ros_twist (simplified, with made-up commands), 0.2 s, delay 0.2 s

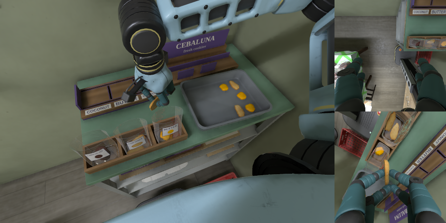R 389 -92 1068, 14 -11 -98, 82 57 6, 6, tips 19 -17 130, 19 5 130, -19 7 130, -19 -5 130. L 329 320 1220, 0 0 -100, 0 -100 0, 112, tips 19 66 131, 19 -66 131, -19 -66 131, -19 66 131. Base. Head -20 57. Camera 118 -23 1416, 51 -19 -84, -34 -94 0

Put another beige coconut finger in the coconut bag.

right_twist: {linear: {x: -0.038, y: 0.100, z: -0.001}, angular: {x: -0.09, y: 0.04, z: -0.69}}
right_gripper: {position: 0.000}
right_thumb: {thumb_x: 0.000, thumb_y: 0.000, thumb_z: 0.000}
right_index: {index_x: 0.000, index_y: 0.000, index_z: 0.000}
right_middle: {middle_x: 0.000, middle_y: 0.000, middle_z: 0.000}
right_ring: {ring_x: 0.000, ring_y: 0.000, ring_z: 0.000}
left_twist: {linear: {x: 0.000, y: 0.002, z: 0.000}, angular: {x: 0.00, y: 0.00, z: 0.00}}
left_gripper: {position: 0.112}
left_thumb: {thumb_x: 0.000, thumb_y: 0.000, thumb_z: 0.000}
left_index: {index_x: 0.000, index_y: 0.000, index_z: 0.000}
left_middle: {middle_x: 0.000, middle_y: 0.000, middle_z: 0.000}
left_ring: {ring_x: 0.000, ring_y: 0.000, ring_z: 0.000}
cmd_vel: {linear: {x: 0.000, y: 0.000}, angular: {z: 0.00}}
head: {pan: 0.00, tilt: 0.00}
